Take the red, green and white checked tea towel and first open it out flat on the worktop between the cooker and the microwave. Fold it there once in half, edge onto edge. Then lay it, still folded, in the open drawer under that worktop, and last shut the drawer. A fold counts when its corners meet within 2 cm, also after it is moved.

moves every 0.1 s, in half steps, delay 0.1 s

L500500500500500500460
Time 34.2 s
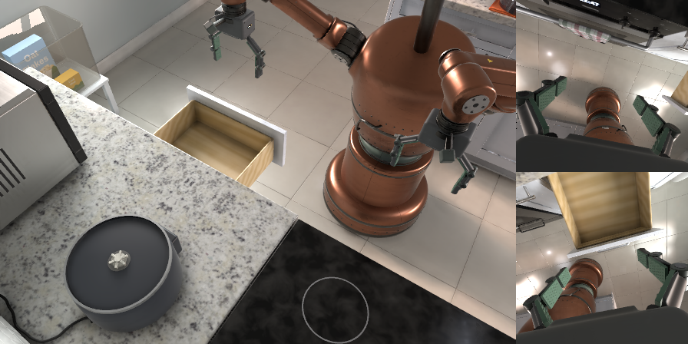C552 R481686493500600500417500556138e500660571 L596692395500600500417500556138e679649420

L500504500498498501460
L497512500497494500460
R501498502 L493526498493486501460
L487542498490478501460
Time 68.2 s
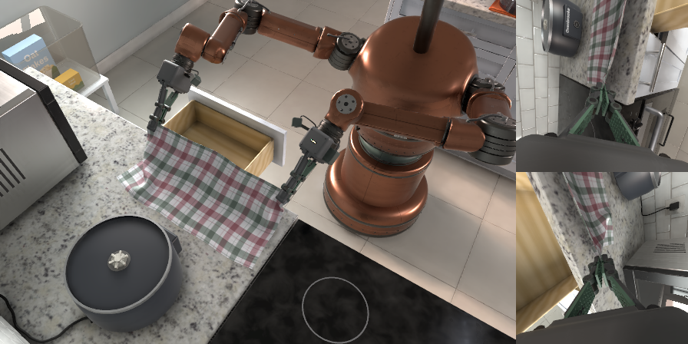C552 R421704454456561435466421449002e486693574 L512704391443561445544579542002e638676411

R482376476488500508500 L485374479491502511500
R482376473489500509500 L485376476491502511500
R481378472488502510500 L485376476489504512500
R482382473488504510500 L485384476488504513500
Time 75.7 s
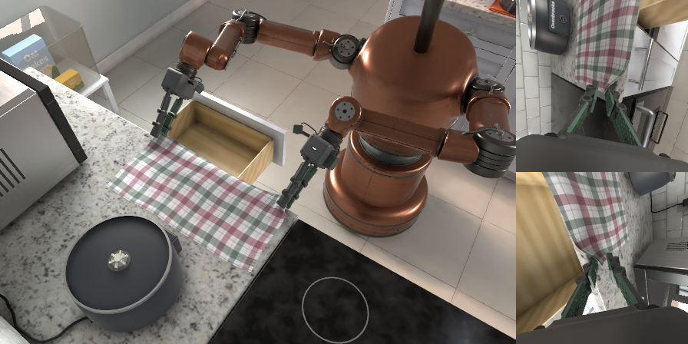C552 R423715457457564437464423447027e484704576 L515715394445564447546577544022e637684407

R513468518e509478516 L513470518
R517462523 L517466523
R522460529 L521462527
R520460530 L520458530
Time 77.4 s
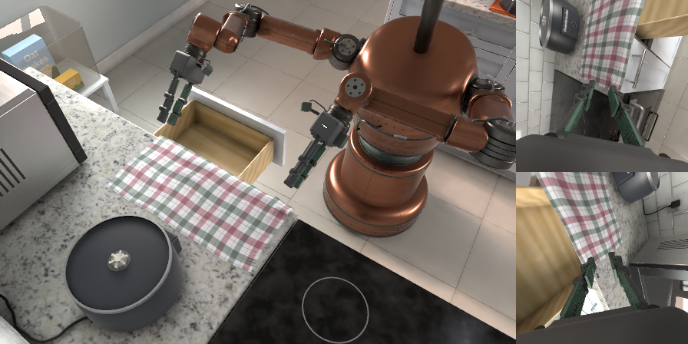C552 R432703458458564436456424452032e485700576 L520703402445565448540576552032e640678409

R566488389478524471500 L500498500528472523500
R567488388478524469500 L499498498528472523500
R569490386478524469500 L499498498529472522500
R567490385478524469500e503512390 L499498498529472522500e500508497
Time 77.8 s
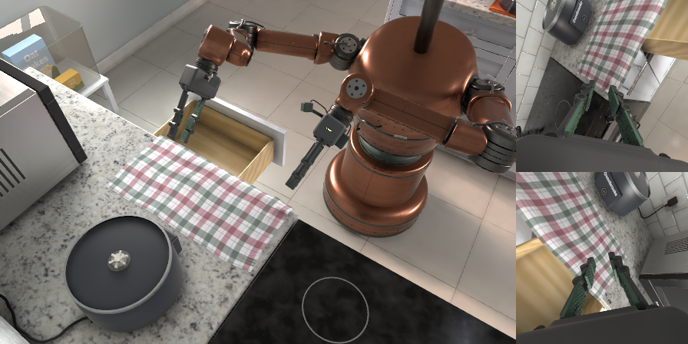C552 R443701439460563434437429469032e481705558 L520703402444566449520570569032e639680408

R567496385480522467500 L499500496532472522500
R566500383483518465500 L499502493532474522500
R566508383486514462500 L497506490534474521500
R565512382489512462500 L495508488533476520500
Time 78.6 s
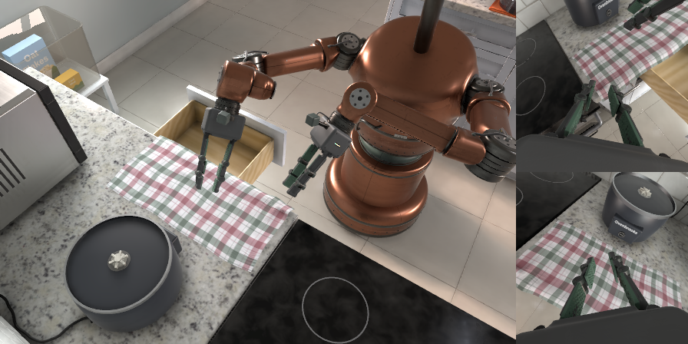C552 R466702397475567430408462496032e489708517 L518705399442570459479536591032e639686406

R564518387492510462500 L494510487533478520500
R561520393491510465500e558492417 L494514487530478517500
R557522404492508472500 L492518488526482515500e502518493
R554528415493508477500 L489524491520484512500
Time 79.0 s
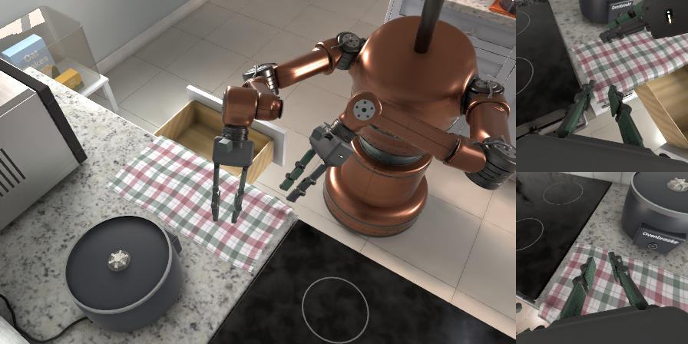C552 R478706376488568428401486503032e500708499 L517707396439571465463514592032e640691404

R547530431494508484500 L488528489512488508500
R540532445497508490500 L489532491508490506500
R530534458498508494500 L491534492505494503500
R521534472499506496500 L493534495504496502500
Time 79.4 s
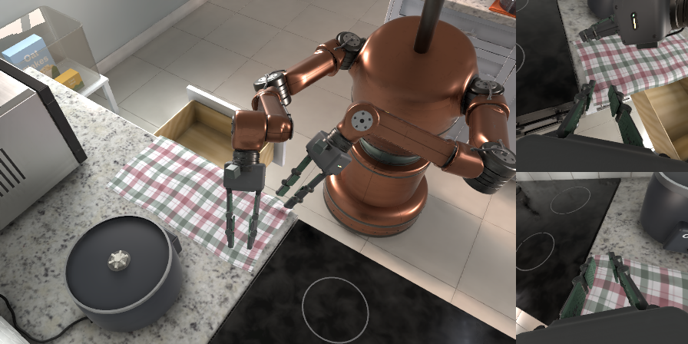C552 R486711363493567426400498508032e508708490 L515711394438571467455502589032e640695403

R513530484 L496528498
R505526493 L497526500501498502500
R502518499 L498520501
R503512500 L501512502
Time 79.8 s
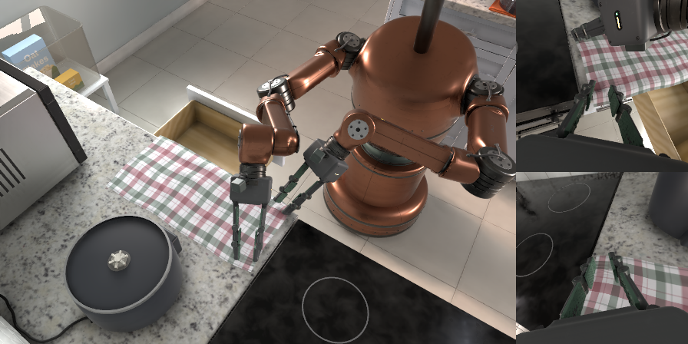C552 R489717359492567426401500511032e510711487 L514717394438571467453500588032e639698402

L501504502
hold
hold
R500504500 L500504500
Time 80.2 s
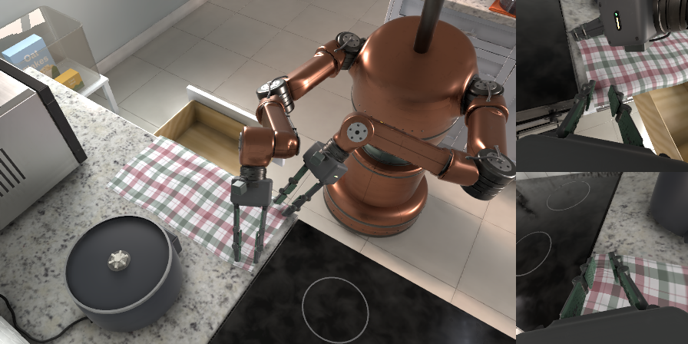C552 R489719359492567426401500511032e510712488 L514719394437571467453500588032e640700402

R500506500 L501506502
R501508502 L501506502
hold
hold
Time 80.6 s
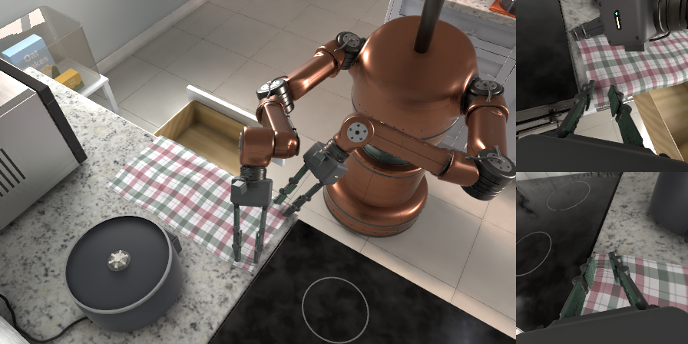C552 R489719359492567426401500511032e510713488 L514719394437570467453500588032e640700402

hold
R500506500502500499490 L500506500502500499490
R500508500502500499490 L500506500502500499490
R500508500503500500490 L500506500502500499490
R500508500501500502490 L500506500500500500490
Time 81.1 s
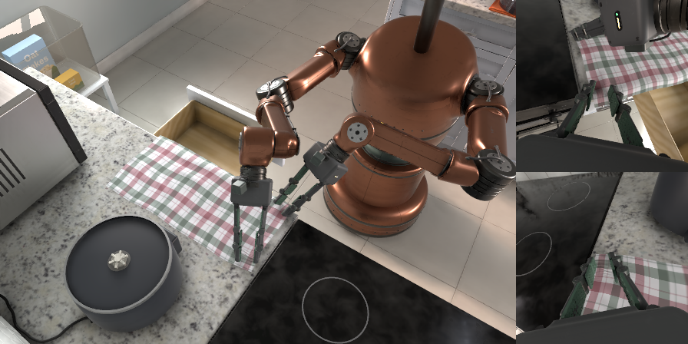C552 R489719359492566426401500511028e509713488 L514719394437570467453500588028e640700402

R499508498501500502490 L500506500500500500490
R497508500500500500491 L500506500502500499491
R497506500502500499493 L499504498502500499494
R497506500503500500495 L500504500502500499495
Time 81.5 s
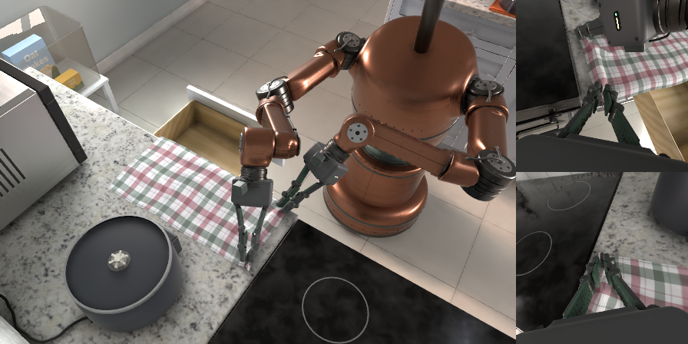C552 R490719359492566426401500511009e509713488 L514720394437570467453500588010e640700402

hold
hold
hold
hold
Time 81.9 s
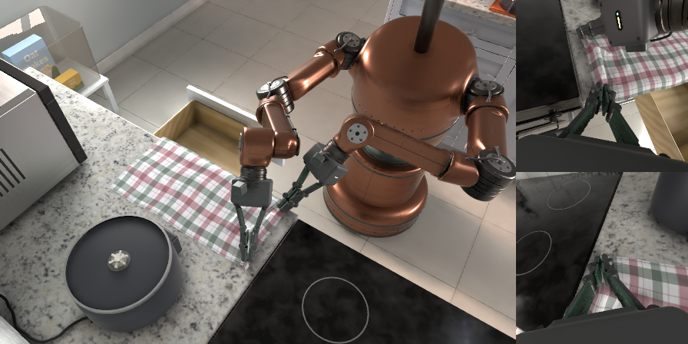C552 R490719359492567426401500511002e510713488 L514720393437570467453500588002e640700402

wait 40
R497500500 L498498501
R499492498498500501500 L498490501
R499476496496500501500 L500474500
R500454494493500501500 L500454497498500501500
R502428493488500502500 L502428496497500503500e501458510
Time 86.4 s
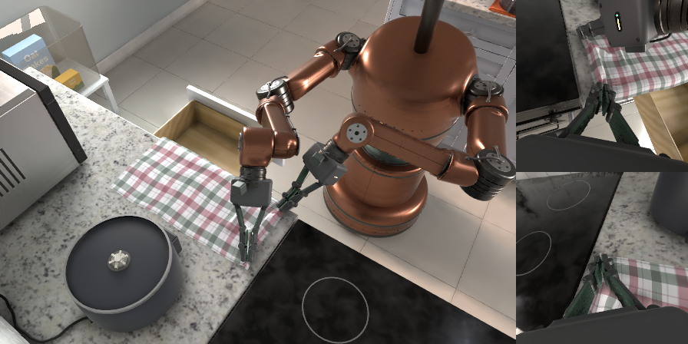C552 R489719358492567426401500510002e510712488 L514718393437571467453500588002e639700402

R503410492486500502500 L502410493497500505500
R504396489483502501500 L505394490498500507500
R505386490480502501500 L507384489497500508500
R507380489479500503500 L508378488495500510500
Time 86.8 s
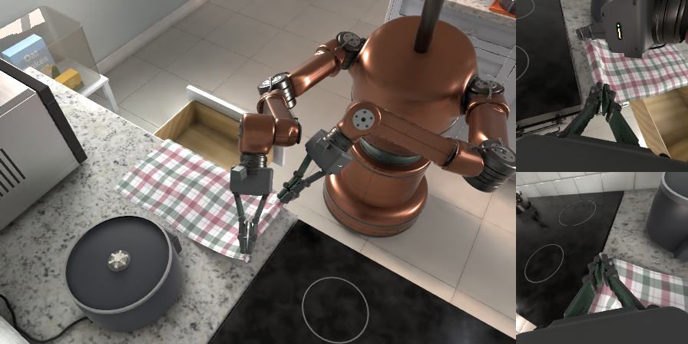C552 R490704357492561421401500511002e511706487 L514704392436568466453500588002e639692404

R503378492477500504500 L507376489495500510500
R502378490477500504500e514450498 L507376489493500511500e500446521
R503382492477500504500 L506378492493500511500e501444523
R502390493479500503500 L506386492493500511500
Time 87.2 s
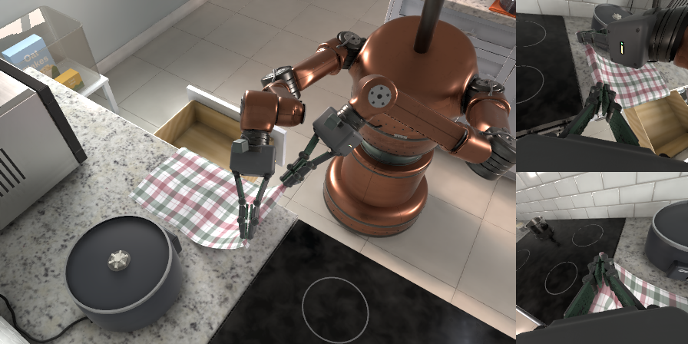C552 R491683355491550414401500511002e514698486 L515683389432564464453500588002e639683407

R503404495481500503500 L506400495495500510500
R503428495486500502500 L505426496
R500452494 L503450497497500505500
R500474497494502500500 L502472499
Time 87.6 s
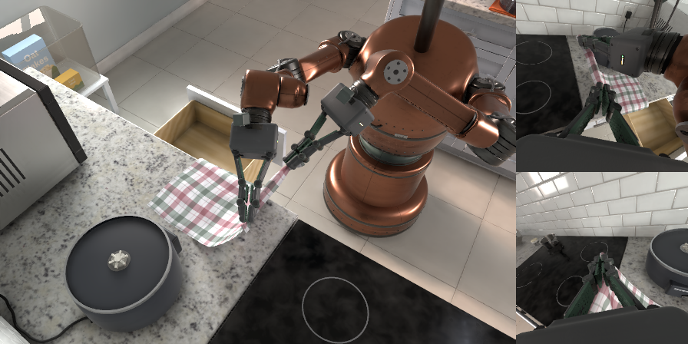C552 R491665354491540409401500510002e517690485 L516665388429559462453500588002e638675411

hold
hold
hold
hold
